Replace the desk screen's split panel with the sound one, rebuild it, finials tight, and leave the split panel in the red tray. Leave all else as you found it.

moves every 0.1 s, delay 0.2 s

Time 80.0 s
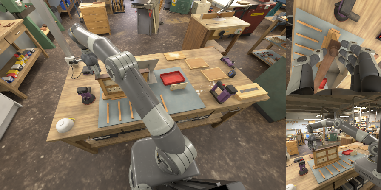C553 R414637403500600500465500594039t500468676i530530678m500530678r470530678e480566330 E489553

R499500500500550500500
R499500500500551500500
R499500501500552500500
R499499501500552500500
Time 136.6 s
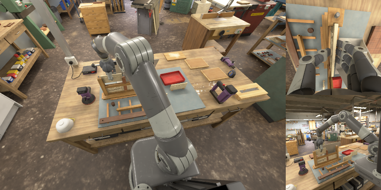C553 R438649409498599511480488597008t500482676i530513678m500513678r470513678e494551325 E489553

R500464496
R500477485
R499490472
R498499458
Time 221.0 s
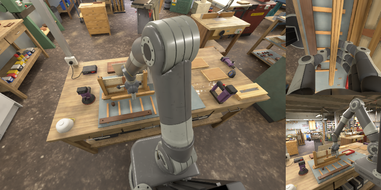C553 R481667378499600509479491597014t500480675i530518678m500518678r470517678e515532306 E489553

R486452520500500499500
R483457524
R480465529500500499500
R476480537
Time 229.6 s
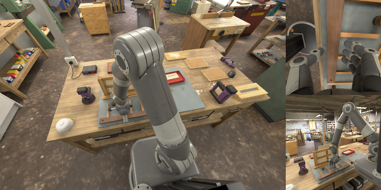C553 R466697347499600505480495598059t500458676i530540678m500540678r470540678e497539311 E489553

R500505500
hold
R500500500
Rt500504500i500496500m500496500r500496500
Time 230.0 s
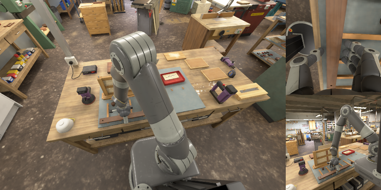C553 R466702346499600505480495598059t500458676i530540678m500540678r470540678e494543314 E489553

Rt500505500m500495500r500495500
Rt500505500i500496500m500495500
Rt500505500i500495500m500495500r500495500
Rt500505500m500495500r500495500
Rt500505500i500496500m500495500r500495500
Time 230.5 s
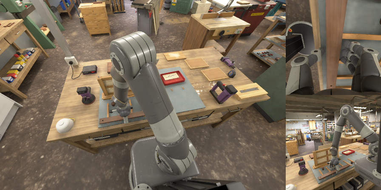C553 R466702347499600505480495598050t500462676i530537678m500536678r470536678e494543314 E489553

Rt500505500i500496500m500495500r500495500
Rt500506500i500496500m500495500r500495500
Rt500500499i500496500m500499500r500501500
Ri500496500r500501500
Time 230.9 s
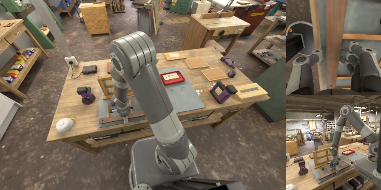C553 R466702346499600505480495598041t500466676i530532678m500531678r470531678e494543314 E489553

Rt500510497i500497499m500495498r500495499
Rt500520494i500493498m500490497r500490497
Rt500527491i500490497m500486496r500486496
Ri500489497
hold
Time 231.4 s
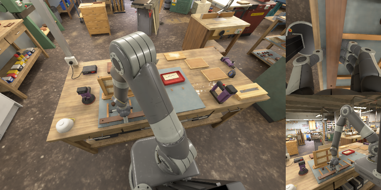C553 R466702346499600505480495598039t500468676i530530678m500530678r470530678e494543314 E489553

Rt500524492
hold
R500498500
R500493500
R500487501
R500476504
R500466509
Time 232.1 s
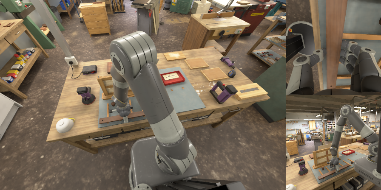C553 R466701346499600505480495598038t500468675i530530678m500530678r470530678e495542313 E489553

R499460518
R497458526
R496456531
R497456532
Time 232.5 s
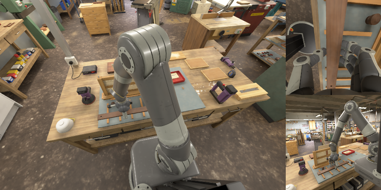C553 R466685352499600505480494598038t500468675i530530678m500530678r470530678e505534306 E489553

R497456531
R497456531
R497457531
R497457531
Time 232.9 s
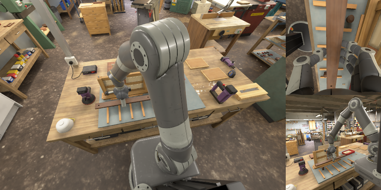C553 R464666366499600505479495598038t500468675i530530678m500530678r470530678e510531303 E489553

R497457531
R497458533
R496463537
R495469542
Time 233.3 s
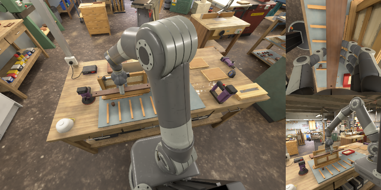C553 R463649378499600505480495598038t500468675i530530678m500530678r470530678e512531303 E489553

R495480548
R495490550
R496498546
R497501538
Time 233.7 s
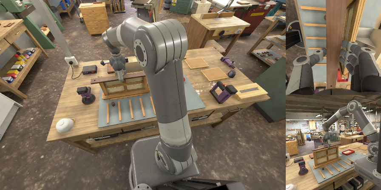C553 R461635396499600505480495598038t500468675i530530678m500530678r470530678e509536312 E489553

R498506524
R499510511
R499508504
hold
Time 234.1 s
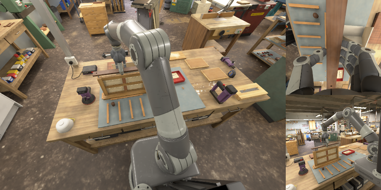C553 R459637413499600504480496598038t500468675i530530678m500530678r470530678e505546325 E489553

hold
hold
hold
R501501499501500500500
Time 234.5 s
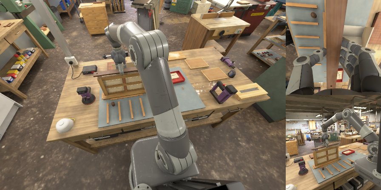C553 R459638414499600505480495598038t500468675i530530678m500530678r470530678e505546325 E489553

R502503498
R502504498501500501500
R501505499501500501500t500523492i500488496
R500505500
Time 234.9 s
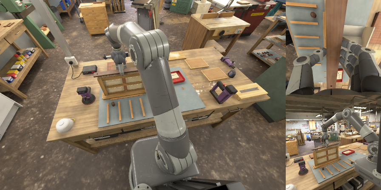C553 R460639413499600506480494598038t500468675i530530678m500530678r470530678e505545324 E489553

R500506500
R500507500
R500508500
R500509500
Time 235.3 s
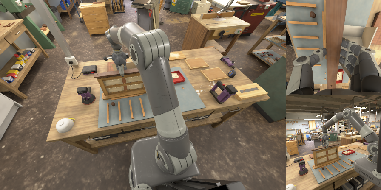C553 R460642413498600507479493598038t500468675i530530677m500530678r470530678e505545325 E489553

R500508500
R501504500
hold
hold
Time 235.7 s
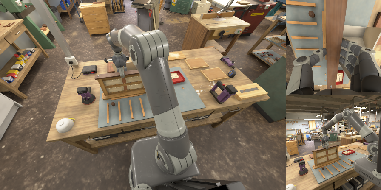C553 R460646413498600507480493598038t500468675i530530677m500530678r470530678e505546326 E489553

R500501500
Rt500518495i500491498m500489498r500490498
Rt500506498i500497499m500496499r500497499
Rt500499500i500501500m500501500r500501500
Rt500498500i500502500m500502500r500502500
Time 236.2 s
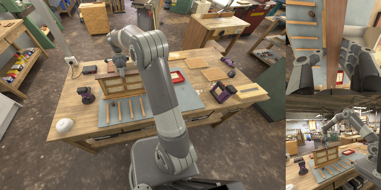C553 R460646413498600507480493598038t500468675i530530677m500530678r470530678e505546326 E489553

Rt500497500i500503500m500503500r500503500
Rt500496500i500504500m500504500r500504500
Rt500491500i500508500m500508500r500508500
Ri500506500
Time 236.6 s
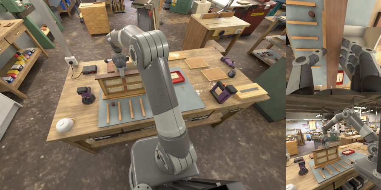C553 R460646413498600507480493598045t500465675i530534678m500533678r470533678e505546326 E489553

Rt500495500
hold
R500499500
R500493500
R499486499t500504501i500496501m500495500r500496500
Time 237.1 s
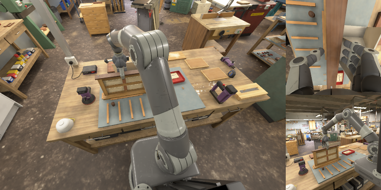C553 R460646413498600507480493598058t500459675i530539678m500540678r470540678e505546326 E489553

R495480492r500495500
R490478484499500500500t500504500i500495500m500495500
R482480473498500499500i500499500m500498500r500499500
R475485465498500499500t500509498i500495499m500495499r500496499
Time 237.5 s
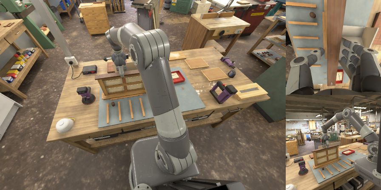C553 R458640411498600507480493598052t500461676i530536678m500536678r470537678e505543322 E489553

R471490460498500499500t500503500i500498500m500498500r500499500
R472496459498500499500t500508498i500495499m500495499r500496499
R475512463498500499500t500498501i500501500m500501500r500499501
R478528468498500500500i500501500m500501500
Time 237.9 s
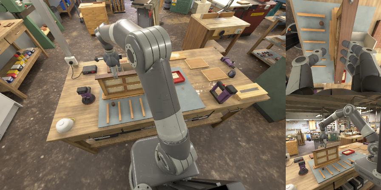C553 R449634398499600504480496598043t500466675i530533678m500533678r470534678e504540316 E489553

R483541476498500500500
R487547483498500500500
R492550488
R495551491
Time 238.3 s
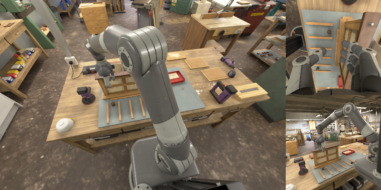C553 R439644384500600502480498598044t500465676i530533678m500533678r470533678e500539313 E489553

R495551492
R495551494
R496549494
R497543495500500500500
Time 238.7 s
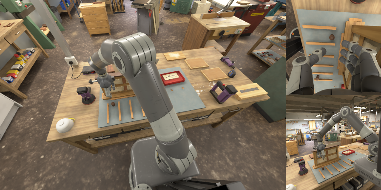C553 R436670379500600500480500598045t500465676i530533678m500533678r470533678e492548319 E489553

R498531495
R498519497
R499508499
R500502500
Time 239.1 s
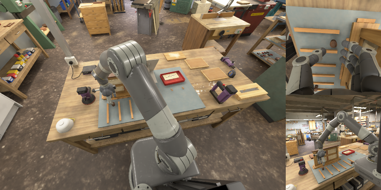C553 R435687376501600500480500598045t500465676i530533678m500533678r470533678e487554323 E489553

hold
hold
R501506500
R501513500
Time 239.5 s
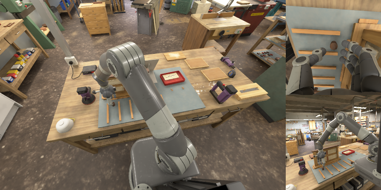C553 R434688376500600500480500598045t500465676i530533678m500533678r470533678e487554323 E489553

R501521500
R500524500
R500521499
R500515500
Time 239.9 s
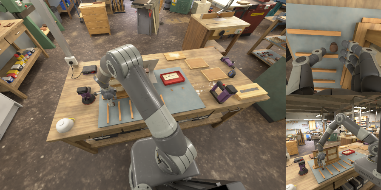C553 R435695376500600500480500598045t500465676i530533678m500533678r470533678e485557325 E489553

R500508500
hold
hold
Rt500504500i500496500m500496500r500495500
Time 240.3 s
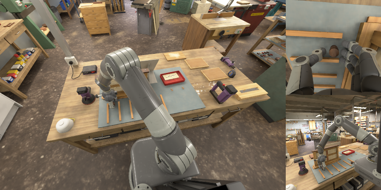C553 R434700376500600500480500598045t500465676i530533678m500533678r470533678e483561327 E489553

Rt500512500i500489500m500488500r500487500
Rt500512500i500489500
Rt500505500i500495500m500495500r500494499
Ri500495500m500501500r500497499
Rt500504499i500499500m500497499r500498499
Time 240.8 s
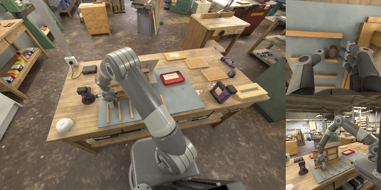C553 R434700376500600500480500598028t500473676i530524678m500525679r470522678e483560327 E489553

Rt500510497i500497499m500493498r500495499
Rt500516494i500495498m500490497r500492498
Ri500495498m500489497
Rt500513495i500495498m500487496r500495498
Ri500497499m500485496
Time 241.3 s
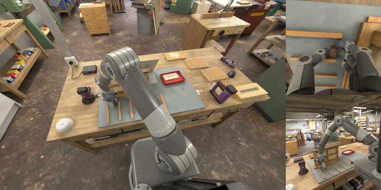C553 R434700376500600500480500598026t500477675i530520677m500527679r470516677e483560327 E489553

Rt500509497i500499500r500499500
hold
R500499500
R500492500t500508498
R500483500500498500500
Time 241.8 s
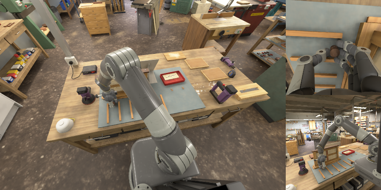C553 R434700376500600500480500598026t500478674i530517676m500528679r470513676e483560327 E489553

R498470500500489500500
R496460500499478500500m500486496
R494451501500466500500t500507498i500501501m500487497r500501501
R493447502500457500500m500488497
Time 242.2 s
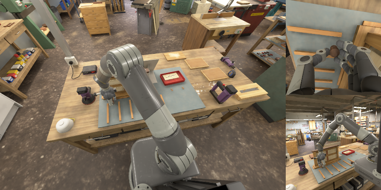C553 R433688376500600500463500593026t500478675i530517676m500527679r470513676e488554325 E489553

R491447501499454500500t500506499
R491448502499454499500t500505499i500501500m500490497r500501500
R491449502500455499500t500504499i500501500r500501500
R491448501500455500500t500503499i500502500m500491497r500502500
